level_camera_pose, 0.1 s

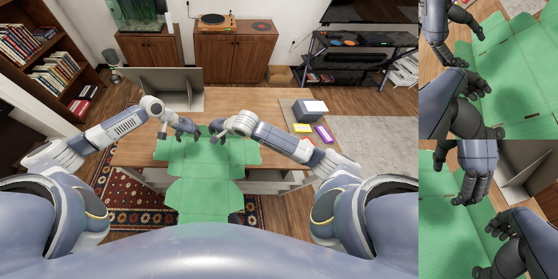R 38 565 350, 1 100 -2, -57 2 82, 59, tips 14 10 124, 21 84 126, 4 84 125, -13 85 122, -28 87 109. L -102 574 344, -9 100 -3, -98 -10 -15, 60, tips 15 -9 125, 21 -84 125, 4 -85 126, -12 -85 122, -27 -84 111. Base. Head 0 60. Camera 1484, 0 86 51, 100 0 0
R509641338501600498443502582059t500500500i500500500m500500500r500500500l500500500 L474644336491600497402490485060t500500500i500500500m500500500r500500500l500500500 B500500500 E500500

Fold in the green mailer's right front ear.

R509649332500600499429501570060t500501500m500499500r500499500l500501500 L470640341488599494409486462060t500501500l499496498 E501500
